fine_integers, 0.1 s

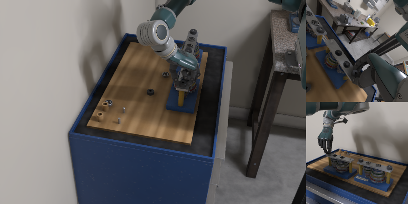R 423 -46 128, -2 -2 -100, -91 -41 3, 21, tips 14 29 125, 24 64 125, 7 65 126, -10 40 66, -21 39 59. Base. Camera 334 950 831, 14 -77 -62, -98 -21 3
42257,-4589,12804,26169,-16845,-155,2075,1434,2886,12460,2398,6400,12542,662,6521,12553,-979,4018,6555,-2136,3940,5921,0,0,0

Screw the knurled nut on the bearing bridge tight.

42205,-4740,12660,21353,-22725,-227,411,1657,4138,12075,2298,5836,12359,606,5986,12313,-979,4017,6298,-2073,3939,5664,2,-11,0
